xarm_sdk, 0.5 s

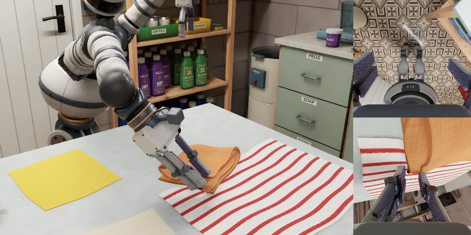R 469 -689 43, 68 -2 -73, 34 89 29, 24. L 344 -8 196, 0 0 -100, 0 -100 0, 120. Camera 543 -1384 451, -15 91 -38, 99 16 -1
right.set_servo_cartesian([468.6, -688.9, 42.8, 158.1, 37.9, 145.1])
right.set_gripper_position(168)
left.set_servo_cartesian([343.7, -7.9, 196.1, 180.0, -0.1, 0.1])
left.set_gripper_position(850)

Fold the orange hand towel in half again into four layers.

right.set_servo_cartesian([468.7, -688.9, 42.2, 157.8, 37.8, 144.9])
right.set_gripper_position(97)
left.set_servo_cartesian([343.8, -7.9, 196.0, 180.0, 0.0, 0.1])
